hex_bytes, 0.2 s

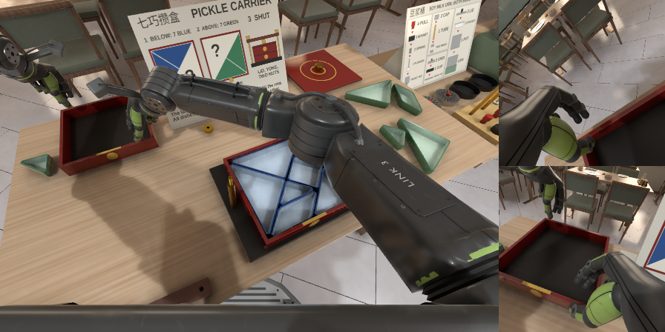R -297 422 403, -41 89 -19, -43 0 90, 28, tips 15 25 124, 24 68 126, 6 69 125, -10 40 66, -21 39 59. L -544 422 536, 0 100 0, 43 0 -90, 28, tips 15 -25 124, 24 -69 125, 6 -68 125, -10 -40 66, -21 -39 59. Base. Head 0 55. Camera 499, 0 82 57, 100 0 0

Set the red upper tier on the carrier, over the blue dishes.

7F37EF800800800800B4B80080080080080080080080080080080080080080080081080F7EF800800800B41800800800800800800800800800800800800800800800800800800800800
